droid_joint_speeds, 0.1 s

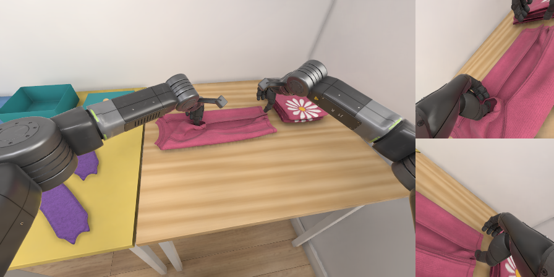R joints 82 53 -66 84 -126 57 -146, 678 -336 73, 17 0 -98, 98 0 17, 47, tips 15 16 124, 21 78 126, 4 78 125, -12 79 122, -28 80 109. L joints 95 3 -91 61 59 -57 47, 663 -84 28, 4 -1 -100, -94 35 -4, 8, tips 16 -39 122, 21 -61 124, 4 -64 125, -12 -63 122, -28 -65 109. Torso joints 176. Base. Camera 166 -18 476, 66 -14 -73, -18 -98 3

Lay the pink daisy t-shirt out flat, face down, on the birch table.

[0.00, 0.00, 0.00, 0.00, 0.00, 0.00, 0.00, 0.51, 0.000, 0.000, 0.000, 0.000, 0.000, 0.000, 0.000, 0.000, 0.000, 0.000, 0.000, 0.000, 0.000, 0.000, 0.000, 0.00, 0.00, 0.00, 0.00, 0.00, 0.00, 0.00, 1.00, 0.013, -0.121, -0.037, -0.010, 0.076, -0.023, 0.000, 0.052, -0.013, 0.000, 0.018, 0.000, 0.000, 0.027, 0.000, 0.000, 0.000, 0.000, 0.00]
